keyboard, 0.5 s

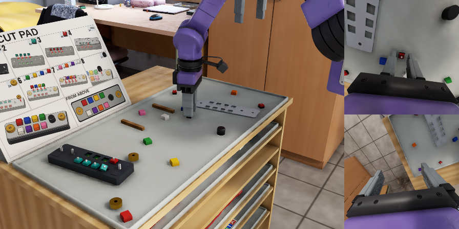R 247 222 1182, 0 100 0, -77 0 -63, 94. L 48 438 946, 1 100 0, -29 0 -96, 28. Base. Camera 469, 0 43 90, 100 1 0

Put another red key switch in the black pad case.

L> d1 f1 x28
